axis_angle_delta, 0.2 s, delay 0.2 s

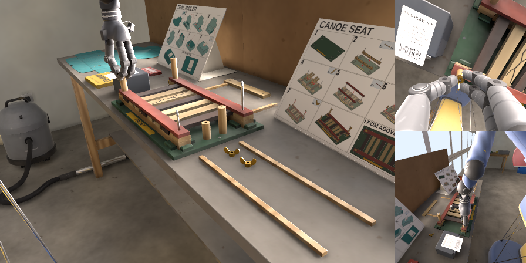R 581 170 934, 0 0 -100, 35 -94 0, 4, tips 0 -17 176, 15 12 178, -15 8 176. Base. Camera 256 -957 1244, 42 80 -43, 86 -50 -8

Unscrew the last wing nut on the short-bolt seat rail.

position: 0.0 0.0 0.0; rotation: 0.00 0.00 1.00 47.7; gripper: 0.0; thumb: 0.0 1.2 -0.5; index: 0.0 -1.5 -0.6; middle: 0.0 -0.5 -0.2
base: 0.0 0.0 0.0
